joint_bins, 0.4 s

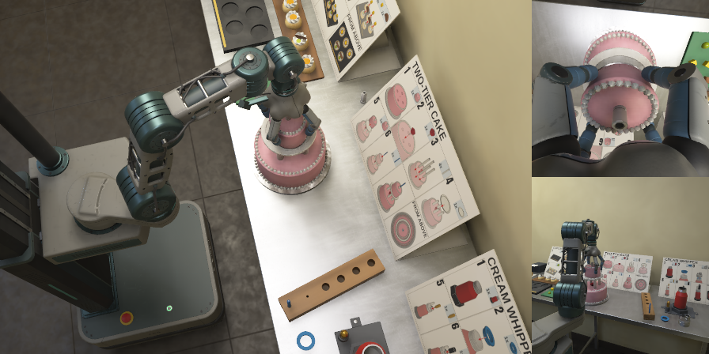R joints 20 -35 12 84 1 84 -36, 581 41 1030, 0 0 -100, 64 77 0, 95, tips 0 -57 157, 54 0 157, 0 58 158, -58 0 158. Torso joints 526. Base. Camera 471 -631 2286, 2 40 -92, 97 -21 -7

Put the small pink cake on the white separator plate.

128 128 128 129 128 126 128 159 128 123 128 135 128 129 129 136 128 121 128 129 128 128 128 128
